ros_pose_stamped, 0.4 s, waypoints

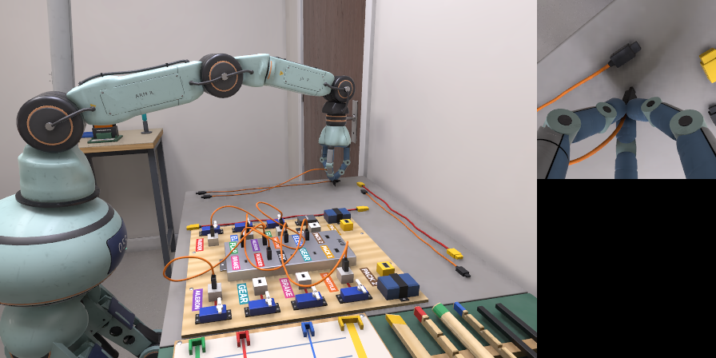R 654 143 38, -5 -5 -100, 43 -90 2, 2, tips 0 -9 147, 7 4 147, -8 4 147. Base. Camera 302 -831 367, 15 94 -31, 98 -17 -4
pose: {position: {x: 0.6535, y: 0.1430, z: 0.0380}, orientation: {x: 0.975, y: 0.218, z: -0.032, w: 0.017}}
gripper: {position: 0.0018}
thumb: {thumb_x: 0.0000, thumb_y: -0.0092, thumb_z: 0.1472}
index: {index_x: 0.0074, index_y: 0.0041, index_z: 0.1467}
middle: {middle_x: -0.0080, middle_y: 0.0042, middle_z: 0.1474}
base: {forward: 0.0000, left: 0.0000, turn_left: 0.000}

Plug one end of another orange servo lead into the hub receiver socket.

pose: {position: {x: 0.6542, y: 0.1423, z: 0.0504}, orientation: {x: 0.975, y: 0.217, z: -0.032, w: 0.018}}
gripper: {position: 0.0001}
thumb: {thumb_x: 0.0000, thumb_y: -0.0029, thumb_z: 0.1428}
index: {index_x: 0.0043, index_y: 0.0037, index_z: 0.1459}
middle: {middle_x: -0.0069, middle_y: 0.0041, middle_z: 0.1470}
base: {forward: 0.0002, left: 0.0000, turn_left: 0.000}
